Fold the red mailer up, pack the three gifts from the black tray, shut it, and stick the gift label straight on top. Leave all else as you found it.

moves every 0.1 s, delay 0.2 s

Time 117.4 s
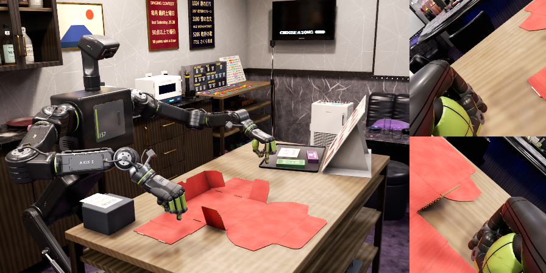C515 R472633530521598501591481463000t521544581i517547624m506544574r490540566l478538560e364594538 L553634657517595473429531563000t521456580i517452625m506457574r490460566l477461559e481609744

R508500503504501498500 L496501479497501503500
R512502503506501498500 L496503468495501504500
R514502503508501497500 L495503461494501505500
R518502505509502496500 L493504456493502506500
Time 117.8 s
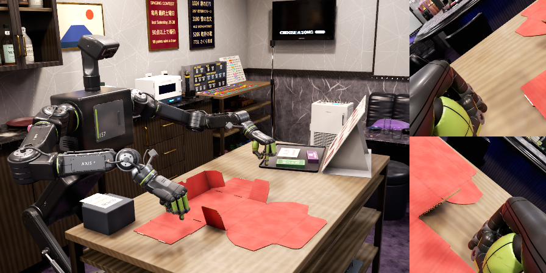C515 R475634531523597505590481462000t521544581i517547624m506544574r490540566l478538560e365595538 L552634651514594470428530563000t521456580i517452625m506457574r490460566l477461559e482611741

R520502505510503496500e516504504 L493503455493502506500
R520502506511502496500 L492504455493502506500
R519502505510502496500 L492504455493502506500
R516502505508502496500 L493503456493501506500
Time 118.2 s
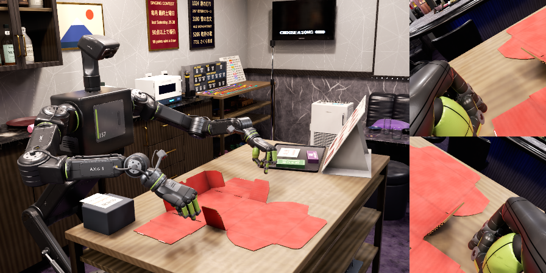C515 R485635533529594520588482456000t521544581i517547624m506544574r490540566l478538560e373597540 L548637629502591459427529562000t521456580i517452625m506457574r490460566l477461559e485616724

R513501505507502497500 L494503459494501506500
R509500506505501498500 L494502467495501504500
R508498508 L494500476496501503500
R506496508 L493498483
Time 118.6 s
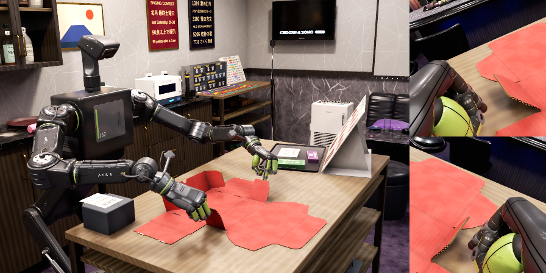C515 R491636535534590528586483452000t521544581i517547624m506544574r490540566l478538560e377599541 L545638613494588452426528561000t521456580i517452625m506457574r490460566l477461559e485617712

R506495509 L492495487
R504496508499497500500 L490493487
R503497506497494501500 L489491486
R504497506495491503500 L490492488502503499500
